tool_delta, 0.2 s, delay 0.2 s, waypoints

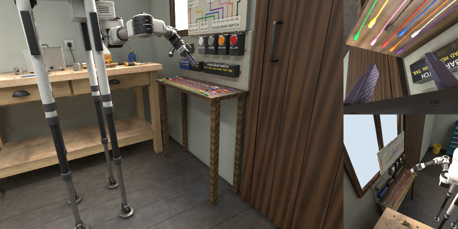R 129 131 1302, 61 78 -12, 22 -2 98, 75. Base. Camera 1061, -2 33 94, 100 5 0

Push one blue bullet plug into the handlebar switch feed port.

R522472554522499527451 B499500500
